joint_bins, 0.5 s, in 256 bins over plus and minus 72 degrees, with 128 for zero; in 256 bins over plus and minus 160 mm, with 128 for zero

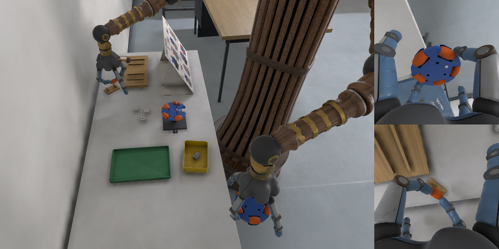R joints 84 45 -81 68 45 -81 1, 541 -698 70, 0 0 -100, 96 -28 0, 31, tips 0 -27 162, 139 0 163, 1 23 162, -138 0 164. L joints 29 65 -96 58 64 -74 13, 820 243 147, 5 11 -99, -92 39 0, 115, tips 0 68 179, 115 0 177, -1 -67 178, -116 0 177. Torso joints 581. Base. Camera 1271 257 991, -56 -36 -75, -55 83 2

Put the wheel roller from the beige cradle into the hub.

139 124 119 163 124 111 141 21 128 128 128 128 128 128 128 128 128 128 128 128 128 128 128 127 128 128 128 131 128 128 128 128 128 128 128 128 128 128 128 128 129 128 128 128
